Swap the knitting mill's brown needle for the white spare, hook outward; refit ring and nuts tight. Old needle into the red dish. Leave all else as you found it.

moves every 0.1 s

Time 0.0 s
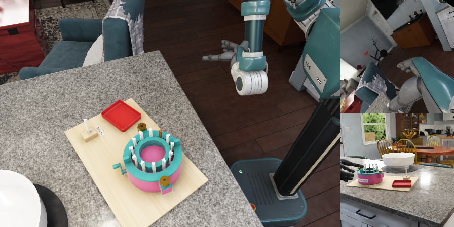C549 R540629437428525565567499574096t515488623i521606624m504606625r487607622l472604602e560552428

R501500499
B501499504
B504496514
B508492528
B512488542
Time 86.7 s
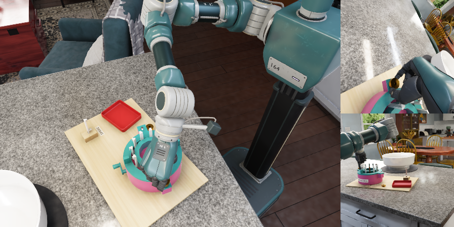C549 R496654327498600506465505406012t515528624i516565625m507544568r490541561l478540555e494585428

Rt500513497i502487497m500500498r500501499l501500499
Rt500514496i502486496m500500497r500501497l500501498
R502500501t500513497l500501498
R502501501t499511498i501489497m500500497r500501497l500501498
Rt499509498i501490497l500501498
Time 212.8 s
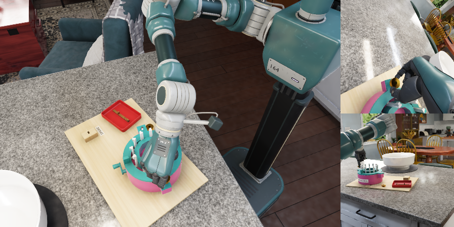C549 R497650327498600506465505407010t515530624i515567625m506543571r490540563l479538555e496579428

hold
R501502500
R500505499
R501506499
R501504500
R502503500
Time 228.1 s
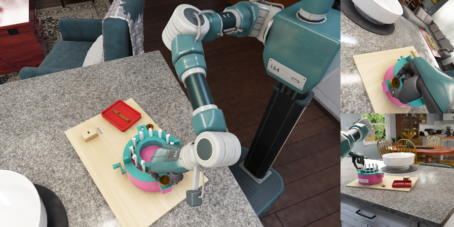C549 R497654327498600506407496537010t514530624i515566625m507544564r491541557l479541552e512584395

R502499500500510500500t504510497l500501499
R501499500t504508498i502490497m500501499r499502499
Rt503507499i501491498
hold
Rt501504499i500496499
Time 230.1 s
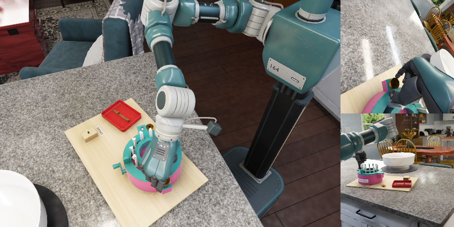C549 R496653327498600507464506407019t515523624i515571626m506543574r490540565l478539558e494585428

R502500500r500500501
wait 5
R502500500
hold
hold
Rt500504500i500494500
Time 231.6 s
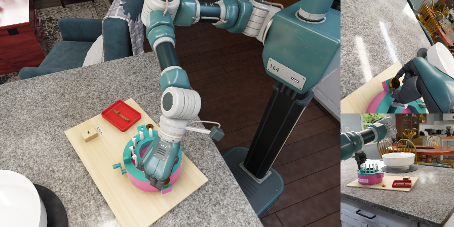C549 R496654327499600507446505416011t515528624i515566625m506543573r490540565l479539558e495584426

R502500500499545503500t501511497i502486496m500500497r500500497
R503499500499551503500t501511497i502485496m500500497r500500497l501500497
R502499500499554503500m500500497r500500497
R502499500499555504500m500500497r500500497l500500498
R502499500500555504500t502509498i501488497m500500497r500500497l500500498
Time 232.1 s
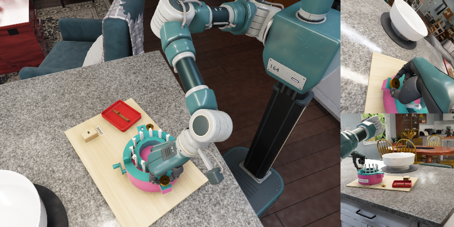C549 R496654327499600506400499491010t514529624i516565625m506543568r490540560l479539554e503581408

R503499500500553503500t502507499i501491498m500500497l500500498
R503499500500543503500t502505499i501493498m500500497r500501498l500501498
R502499500500530502500t502503499i501494498m500501498l500501499
R502499500500515501500t502501500i500495499m500501500r500502500l500501500
Rt502500500i500496499m500500502r500501502l500500502
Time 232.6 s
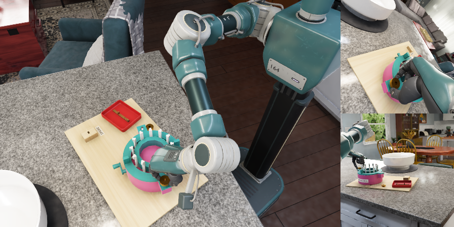C549 R497654327499600506411496545012t515528624i515566626m506544565r490541558l479541553e512586394

Rt502503499i500494498
Rt501502500m500500502
Ri500496499m500500501
R502499500t500501500i500499500m500500499
R502499500500498500500t500499500i500501500m500500499r500500499l500500499
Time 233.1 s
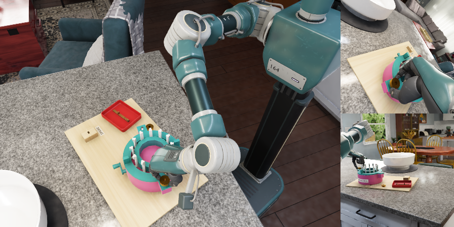C549 R497654327499600506410496544012t515528624i515567626m507544566r490542560l478540554e512586394

R502500500500494500500t500498500i500501500
R501500501500489500500t500497500i500501500
R501499501501478499500t500497500i500502500
R501499501501466498500i500503500
R501500501501456497500i500503500m500500501r500500501l500500501e480487533
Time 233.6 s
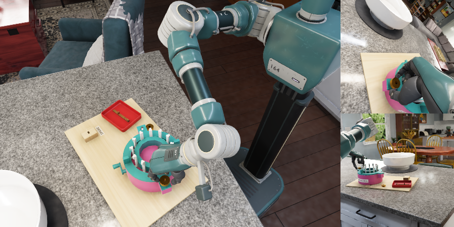C549 R497654327499600507400498507018t515524624i515570626m507544566r490541559l478540553e508583400

R500500501501451497500t500499500m500500504r500500502l501499502
R500500501501448497500m500500506l501498503
R501500501501447497500t500499500m500500505r500500502l501498503
R501499500500447497500i500499499r500500502l500500502
R501499500500449497500m500500502l500500502
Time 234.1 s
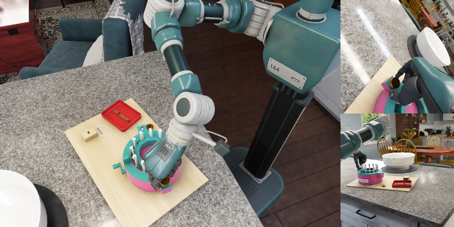C549 R496654327498600507435504424019t515524624i515571625m507543573r491541562l479539557e497582421

R500500499500459497500i500499500r499500502
R500500499500472498500l500500502
R501500499500486499500r500500502
Rl500501501
Rr500499501
R502500500500500500500r500499501
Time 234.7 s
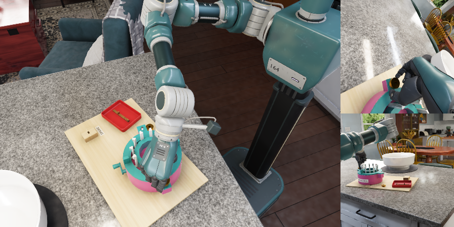C549 R496654327498600506465505407019t515523624i515571626m507543574r490541566l478539559e494586428

hold
Rt500502500i500497500
Rt500504500i500495500
R502499500500501500500i500495500
R502499500500504500500t500501500
R502499500500508500500t501505499i501493498m500500499r500500499l501500499
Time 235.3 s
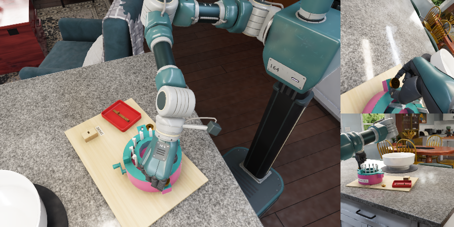C549 R496654327499600506461505408013t515527624i515567626m507543574r490540566l478539559e494585428

R502500500500520501500t501510498i502488497m500500497r500500497l501500497
R502500500500533502500t501512497i502486496
R503499500499545503500m500500497r500500497l501500497
R503499500499551504500t502512497i502486496m500500497r500500497e519489462
R502499500499554504500m500500497l500500498
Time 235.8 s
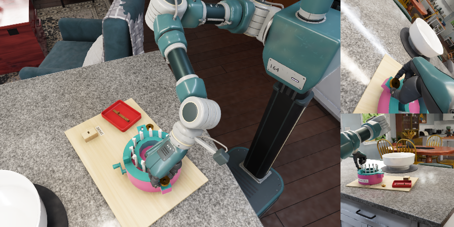C549 R496654327499600506411502454010t514529624i516565625m507544569r490540561l479539555e499581417

R502499500499555503500m500500497r500500497l500500498
R502499500499555503500t503511497i501488496m500500497l500500498
R502499500500553503500t503510498i501489497m500500497r500501497l500501498
R503499499500543503500t502509498i500490497m500500497l500501498
R503499499500529502500t502508498m500501498
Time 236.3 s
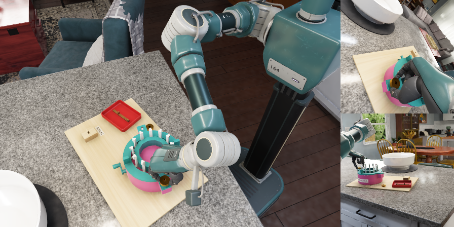C549 R497654327499600506407496537010t514529624i515566625m507544564r490541557l479540552e511584397

R502499500500515501500t503507499i501491498r499501499l500501499
Rt502505499i501492498m500501499
Rt502504499r500502499
Rt502503499i501494498m500500501r500501500
Rt501502500i500496499l500500501
R502499500500499500500t500501500i500499500m500500501r500499500l500500501
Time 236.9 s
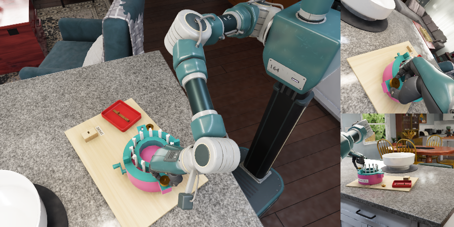C549 R497654327499600506411496545012t515529624i515566625m507545564r490542557l478541552e513586394

R502499500500497500500t499500500i500501500m500500499l500500499
R501499500500494500500t500499500i500501500l500500499
R501499500500489500500t500498500i500501500
R501500501501478499500t500497500i500502500
R501500501501466498500t500497500i500503500
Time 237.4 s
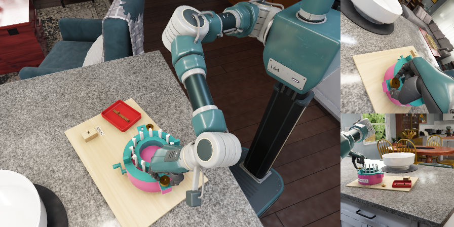C549 R497654327499600507404497528015t515527624i515569626m507545563r490542557l478541551e510584397

R501500501501456498500
R501499501500451497500t500498500m500499505r500500503l501499504
R501500501501448497500m500499506r500499504l501499503
R500499500501447497500m500500506r500499507l501499506
R501500500501447497500m499500506
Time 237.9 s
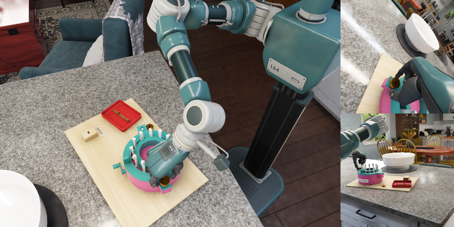C549 R497654327498600507416503445018t514524624i515571626m507544569r490540561l479540555e499581417

R501500500500449497500t500499501m499500502r500500504l500499504
R500499500500460497500m500500502r500500502l500500502e489509525
R500499499500472498500m500500502l500500501
R501499498500485499500t501500500r500500501
Rm500500502
